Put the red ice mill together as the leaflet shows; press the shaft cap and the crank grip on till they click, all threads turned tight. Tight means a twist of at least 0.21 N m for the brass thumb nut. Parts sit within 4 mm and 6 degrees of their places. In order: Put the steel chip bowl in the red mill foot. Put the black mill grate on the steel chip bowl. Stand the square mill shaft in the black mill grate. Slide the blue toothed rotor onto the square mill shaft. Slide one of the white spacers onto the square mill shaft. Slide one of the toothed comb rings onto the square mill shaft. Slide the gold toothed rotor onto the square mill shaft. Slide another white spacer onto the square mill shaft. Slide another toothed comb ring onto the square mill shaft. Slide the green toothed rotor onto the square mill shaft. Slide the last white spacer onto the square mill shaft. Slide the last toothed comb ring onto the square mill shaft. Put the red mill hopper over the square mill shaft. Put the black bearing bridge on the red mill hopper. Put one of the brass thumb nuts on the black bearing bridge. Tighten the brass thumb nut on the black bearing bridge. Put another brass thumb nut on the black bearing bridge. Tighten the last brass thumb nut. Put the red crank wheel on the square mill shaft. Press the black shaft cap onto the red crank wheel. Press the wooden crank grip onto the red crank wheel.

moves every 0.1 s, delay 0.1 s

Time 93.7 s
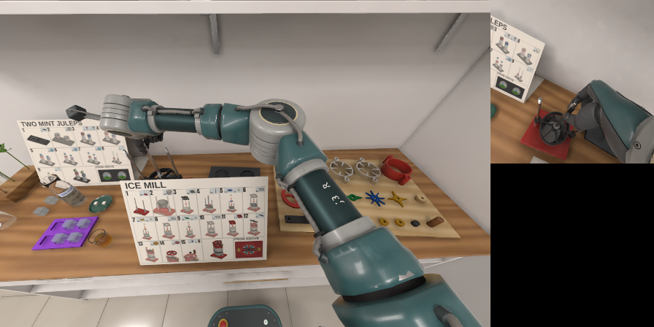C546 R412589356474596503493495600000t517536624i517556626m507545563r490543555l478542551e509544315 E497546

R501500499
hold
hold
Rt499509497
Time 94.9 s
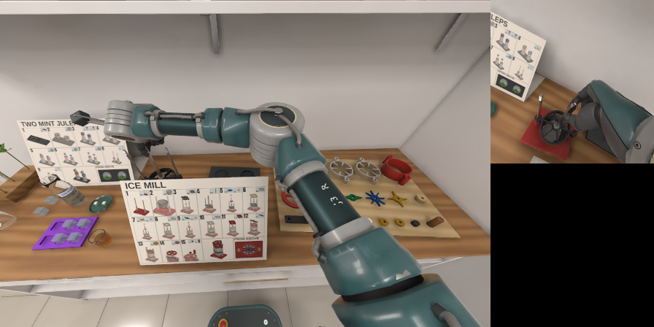C546 R412592356474596503492495600000t515536624i517556626m507545563r490543555l478542551e509546315 E497546

hold
hold
R500500499
Rt502509497
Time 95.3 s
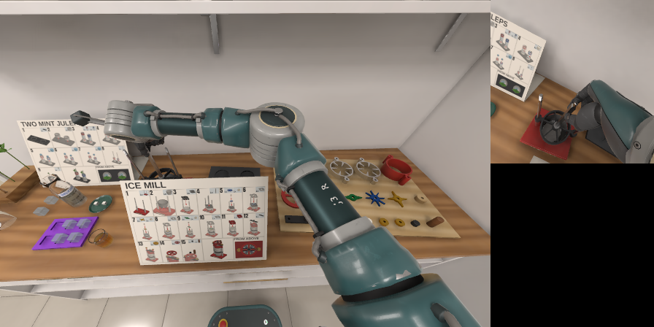C546 R412592356474596503492495600000t515536624i517556626m507545563r490543555l478542551e509546315 E497546

R500500499
hold
hold
Rt501504499i500495499
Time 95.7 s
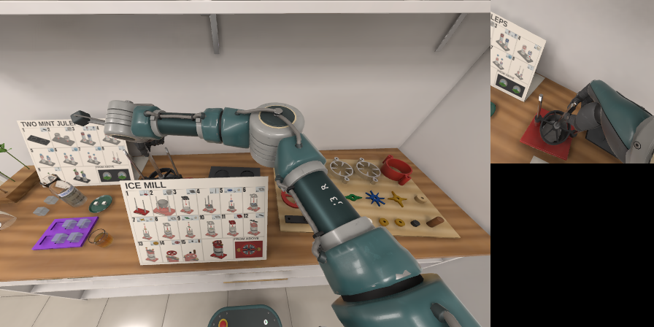C546 R412592356474596503492495600000t516536624i517556626m507545563r490543555l478542551e509546315 E497546

Rt499500500i500499500
Rt500499500i500501500
Rt500499500i500502500
R500501499t500498500i500502500
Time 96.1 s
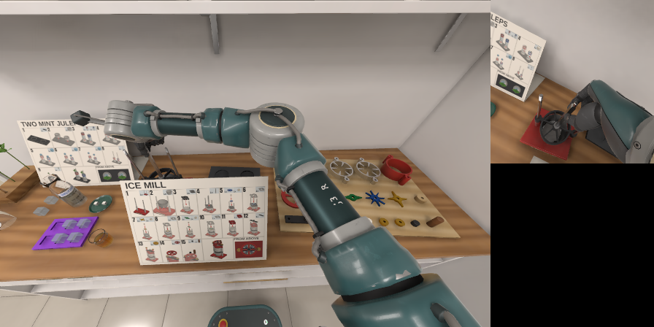C546 R412592356474596503492495600001t515535624i517557626m507545563r490543555l478542551e509546315 E497546

Rt500497500i500503500
Rt500494500i499507499m500499504r500498504l500499503
Rt500496500i499506499
Rm500498505r500498507l501498506
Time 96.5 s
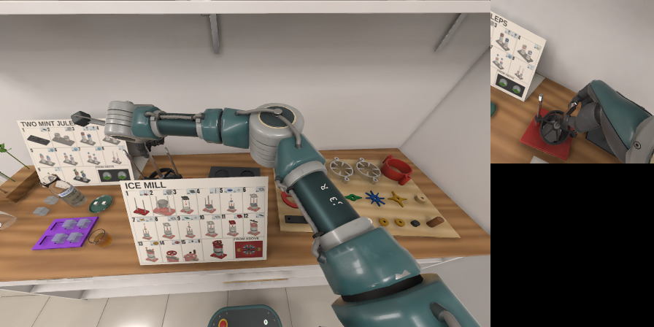C546 R412592356474596502492495600006t515531624i516561626m507544564r490543556l478541551e509546315 E497546

Ri499501500m499500506r500500504
R501496499r500500504l500500503
R501490499m500501504r500500502l500500502
R500482498r500500502e499488498
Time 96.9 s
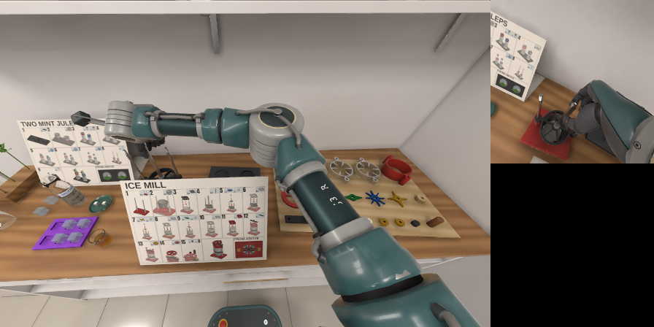C546 R412592356474596502492495600010t515529624i515565625m506543571r490541563l478539557e509546315 E497546

R500474498m500500502r500500502
R500473498l501500501
R501477499r500499501
R500486499m500500501r500499501
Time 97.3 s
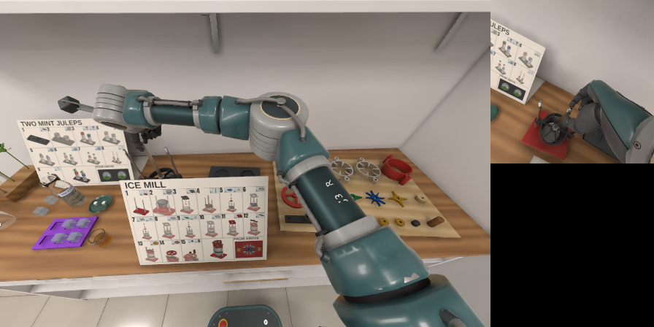C546 R412582356474596503492495600010t515529624i515565625m506543573r490541565l478539559e509540314 E497546

R500493499
hold
hold
Rt500499500i500502500
